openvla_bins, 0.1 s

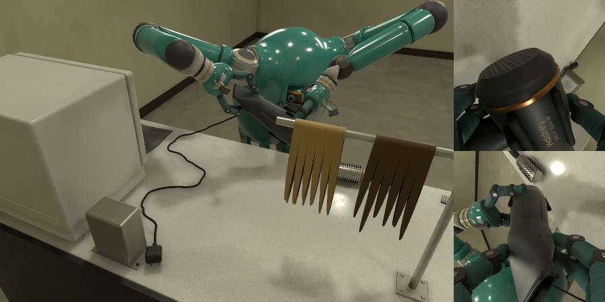R 59 -144 939, 74 38 55, -58 77 26, 45, tips 0 -30 144, 12 32 146, -12 31 146. L 185 -71 992, -65 76 -1, -7 -7 -99, 82, tips 0 49 145, 12 -54 146, -12 -45 147. Camera 632, -1 -84 -55

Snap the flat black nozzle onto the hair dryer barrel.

127 127 127 128 129 128 60 128 117 133 128 138 132 128 138 131 128 128 128 128 128 128 136 128 128 128 128 128 128 128 128 128
